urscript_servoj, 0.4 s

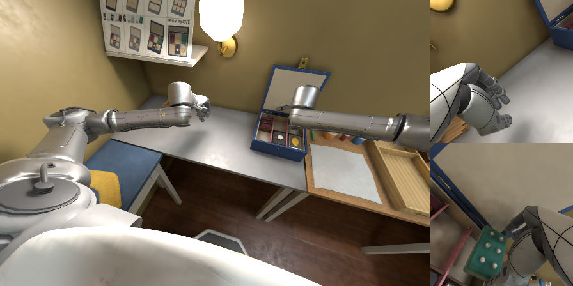R joints 76 49 -90 98 36 -80 79, 754 -234 130, 6 -39 -92, 99 -11 11, 55, tips 11 3 134, 17 100 136, 7 48 67, -11 47 60. L joints 45 61 -55 125 31 -72 67, 634 222 133, 10 -2 -99, -99 12 -10, 17, tips 16 -34 134, 26 -67 136, 7 -67 135, -11 -43 71. Torso joints 690. Base. Camera 130 22 603, 60 17 -78, 28 -96 0
servoj([1.3327, 0.8496, -1.5644, 1.7111, 0.6214, -1.4029, 1.3764]) # right
rq_move(120) # right
set_thumb([0.011, 0.003, 0.134]) # right
set_index([0.017, 0.100, 0.136]) # right
set_middle([0.007, 0.048, 0.067]) # right
set_ring([-0.011, 0.047, 0.060]) # right
servoj([0.7771, 1.0565, -0.9519, 2.1778, 0.5452, -1.2601, 1.1758]) # left
rq_move(213) # left
set_thumb([0.016, -0.034, 0.134]) # left
set_index([0.026, -0.067, 0.136]) # left
set_middle([0.007, -0.067, 0.135]) # left
set_ring([-0.011, -0.043, 0.071]) # left
set_torso([0.690])
set_base([0.000, 0.000, 0.0000])

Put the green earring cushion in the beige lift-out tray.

servoj([1.3171, 0.8406, -1.5690, 1.6913, 0.5964, -1.3839, 1.3827]) # right
rq_move(157) # right
set_thumb([0.014, 0.044, 0.129]) # right
set_index([0.019, 0.059, 0.132]) # right
set_middle([0.007, 0.048, 0.068]) # right
set_ring([-0.011, 0.046, 0.060]) # right
rq_move(212) # left
set_thumb([0.016, -0.033, 0.134]) # left
set_base([0.000, 0.000, -0.0001])
